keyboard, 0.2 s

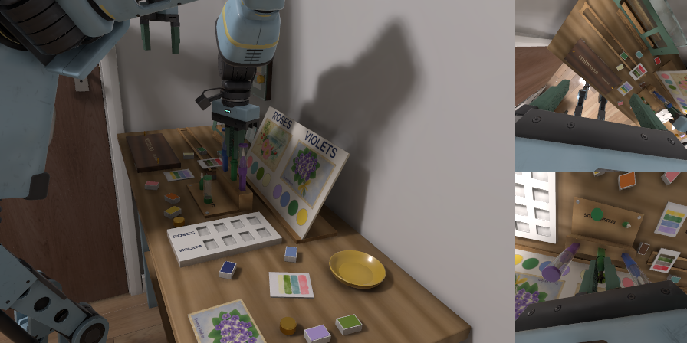R -44 325 838, -1 100 0, -76 -1 65, 13. L -278 121 1137, 0 100 0, 82 0 -57, 110. Base. Camera 443, 2 41 91, 100 -4 0

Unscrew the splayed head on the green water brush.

R> q22 x12
